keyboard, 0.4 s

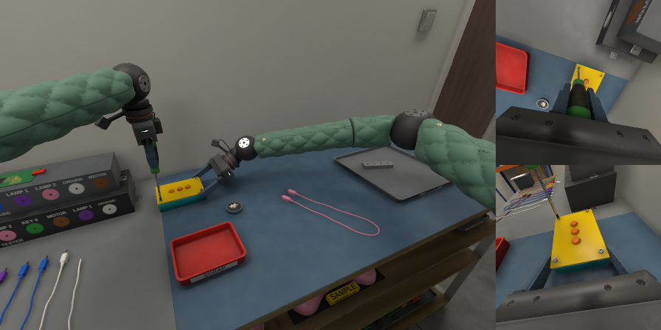R -185 454 644, -81 47 -35, -40 0 92, 100. L -281 305 561, 0 100 0, -48 0 88, 29. Base. Camera 487, -2 51 86, 100 4 0

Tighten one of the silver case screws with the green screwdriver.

R> x12 L> s6 e46 x19
